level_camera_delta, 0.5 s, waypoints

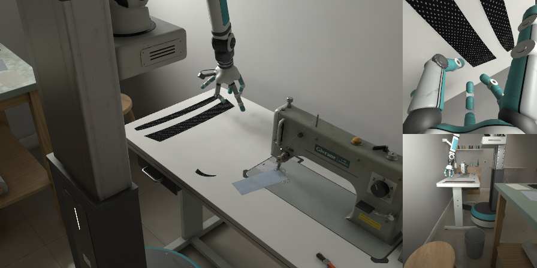R 103 786 1494, 11 98 19, 73 -21 65, 45, tips 0 -31 146, 112 -36 130, 18 25 146, -18 25 146, -113 -37 129. Camera 1610, 0 54 84, 100 1 0

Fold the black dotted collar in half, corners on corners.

R487536534481500510501t500500499i500500500m500500500r501499499l500500500
